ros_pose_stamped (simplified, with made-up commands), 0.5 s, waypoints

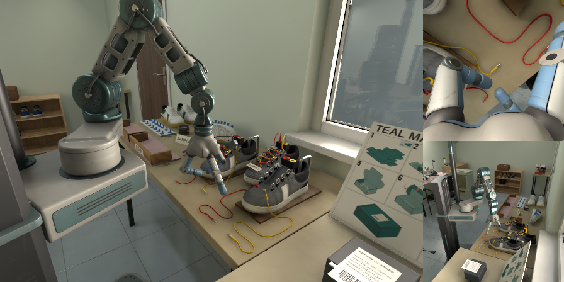R 342 -150 53, 0 1 -100, -89 45 0, 13, tips 0 -16 127, 129 0 133, 0 16 127, -129 0 133. Base. Camera -229 -583 456, 77 54 -35, 58 -82 0
pose: {position: {x: 0.3424, y: -0.1497, z: 0.0531}, orientation: {x: -0.525, y: 0.851, z: 0.002, w: 0.002}}
gripper: {position: 0.0133}
thumb: {thumb_x: 0.0000, thumb_y: -0.0163, thumb_z: 0.1271}
index: {index_x: 0.1291, index_y: 0.0000, index_z: 0.1329}
middle: {middle_x: 0.0000, middle_y: 0.0160, middle_z: 0.1274}
ring: {ring_x: -0.1288, ring_y: 0.0000, ring_z: 0.1333}
base: {forward: 0.0000, left: 0.0000, turn_left: 0.000}

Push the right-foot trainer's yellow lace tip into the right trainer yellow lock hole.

pose: {position: {x: 0.3426, y: -0.1501, z: -0.0041}, orientation: {x: -0.529, y: 0.849, z: -0.002, w: 0.000}}
thumb: {thumb_x: 0.0000, thumb_y: -0.0162, thumb_z: 0.1271}
index: {index_x: 0.1309, index_y: 0.0000, index_z: 0.1312}
middle: {middle_x: 0.0000, middle_y: 0.0165, middle_z: 0.1275}
ring: {ring_x: -0.1305, ring_y: 0.0000, ring_z: 0.1316}
